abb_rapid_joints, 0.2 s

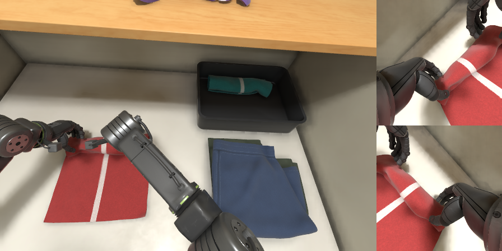R joints 33 14 -52 82 21 -65 37, 534 -19 63, -13 6 -99, 96 24 -11, 37, tips 12 14 104, 17 64 105, 3 64 105, -11 65 102, -23 66 92. L joints 16 17 -26 93 15 -70 23, 519 136 62, -12 -8 -99, -99 9 11, 37, tips 13 -14 104, 17 -64 105, 4 -64 105, -11 -64 102, -23 -66 92. Torso joints 841. Base. Camera 281 -183 590, 52 -5 -85, 2 -100 7
T_ROB_R: MoveAbsJ [33.2,14.5,-52.3,81.8,20.6,-65.0,37.0], vmax, fine, tool0;
T_ROB_R: g_MoveTo 37.2;
T_ROB_R: Set_thumb [12.5,14.1,104.4];
T_ROB_R: Set_index [17.5,64.0,105.2];
T_ROB_R: Set_middle [3.3,63.8,104.9];
T_ROB_R: Set_ring [-10.8,64.9,102.0];
T_ROB_R: Set_little [-22.9,66.0,91.9];
T_ROB_L: MoveAbsJ [15.6,17.0,-25.6,93.5,15.0,-69.7,23.4], vmax, fine, tool0;
T_ROB_L: g_MoveTo 36.6;
T_ROB_L: Set_thumb [12.6,-14.4,104.2];
T_ROB_L: Set_index [17.4,-63.6,105.2];
T_ROB_L: Set_middle [3.5,-63.7,105.0];
T_ROB_L: Set_ring [-10.6,-64.5,101.9];
T_ROB_L: Set_little [-23.2,-66.4,91.9];
Set_torso [841.2];
Set_base [0.0,0.0,0.0];

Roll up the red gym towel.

T_ROB_R: MoveAbsJ [39.0,11.9,-53.2,73.7,26.9,-66.2,33.7], vmax, fine, tool0;
T_ROB_R: Set_thumb [12.4,14.2,104.5];
T_ROB_R: Set_index [17.5,64.7,105.4];
T_ROB_R: Set_ring [-10.7,65.0,102.0];
T_ROB_R: Set_little [-22.8,66.1,91.9];
T_ROB_L: MoveAbsJ [22.1,15.5,-25.8,86.6,18.5,-73.6,20.8], vmax, fine, tool0;
T_ROB_L: g_MoveTo 37.0;
T_ROB_L: Set_thumb [12.8,-14.5,104.2];
T_ROB_L: Set_index [17.3,-64.1,105.2];
T_ROB_L: Set_middle [3.5,-64.6,105.0];
T_ROB_L: Set_ring [-10.6,-64.7,101.9];
T_ROB_L: Set_little [-22.9,-65.9,91.7];
Set_base [-0.1,0.0,0.0];
